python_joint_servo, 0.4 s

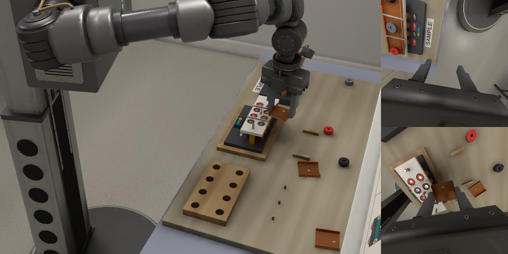R joints 102 -2 -114 75 -69 18 -78, 566 -24 125, 0 -1 -100, 91 -42 1, 49. L joints 121 47 -122 124 -72 13 60, 441 326 190, -1 0 -100, -97 23 1, 63. Torso joints 744. Base. Camera 526 -1225 949, -13 79 -60, 99 16 -1
right.servo_j([1.783, -0.038, -1.996, 1.304, -1.209, 0.312, -1.359])
right.gripper.move(0.049)
left.servo_j([2.107, 0.817, -2.122, 2.159, -1.257, 0.223, 1.045])
left.gripper.move(0.063)
torso.move(0.744)
base.move(0.000, 0.000, 0.000)

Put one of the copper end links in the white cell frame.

right.servo_j([1.813, -0.193, -1.968, 1.291, -1.206, 0.350, -1.409])
right.gripper.move(0.043)
left.servo_j([2.108, 0.815, -2.121, 2.158, -1.257, 0.225, 1.047])
